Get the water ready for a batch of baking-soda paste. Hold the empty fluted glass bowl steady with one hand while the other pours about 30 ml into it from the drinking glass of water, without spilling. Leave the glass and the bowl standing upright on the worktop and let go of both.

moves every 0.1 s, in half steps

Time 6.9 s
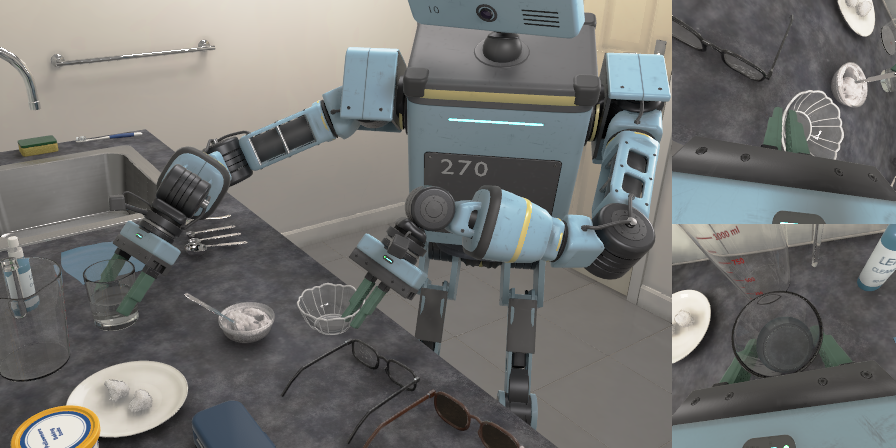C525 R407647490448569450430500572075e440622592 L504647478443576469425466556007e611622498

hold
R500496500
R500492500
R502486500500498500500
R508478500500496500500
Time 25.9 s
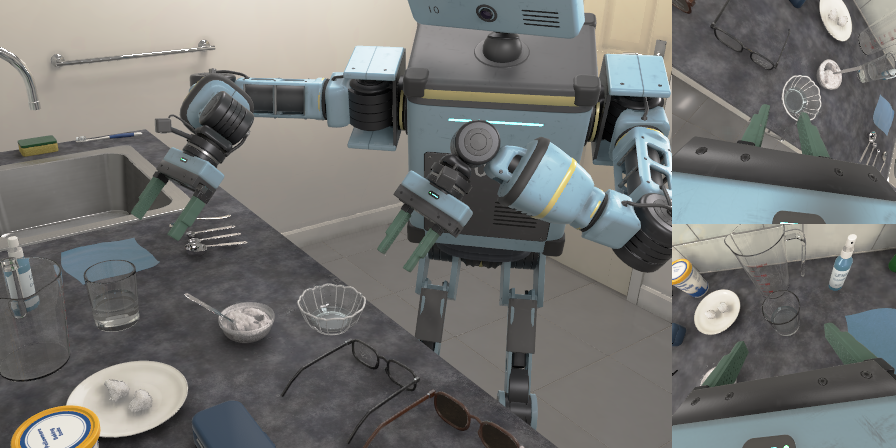C525 R424620506448569450431500572108e434590607 L521624487443576469425466556040e622615492

hold
hold
hold
hold
hold
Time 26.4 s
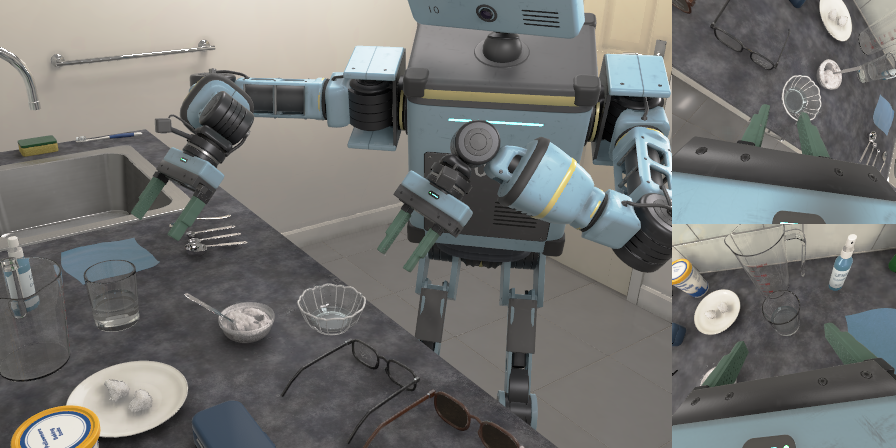C525 R424620506448569450431500572108e434590607 L521624487443576469425466556040e622615492

done
